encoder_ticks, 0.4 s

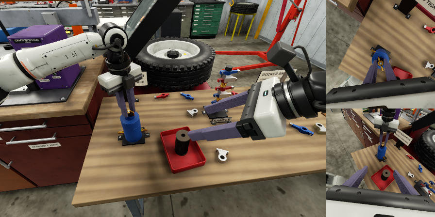R joints 57 33 -38 121 -100 84 -1, 428 -8 253, 21 69 -69, 96 -29 0, 97. L joints 87 45 -79 90 -92 99 108, 509 254 155, 0 1 -100, 90 -44 0, 24. Torso joints 349. Base. Head 15 41. Camera 151 22 526, 72 20 -66, 26 -96 0
2701,2423,1612,3427,915,3005,2038,97,3043,2560,1148,3072,999,3177,3281,24,349,0,0,2048,2222,2519

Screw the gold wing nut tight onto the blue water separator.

2702,2423,1612,3427,915,3005,2038,97,3058,2564,1127,3074,1010,3164,3024,0,349,0,0,2048,2221,2518
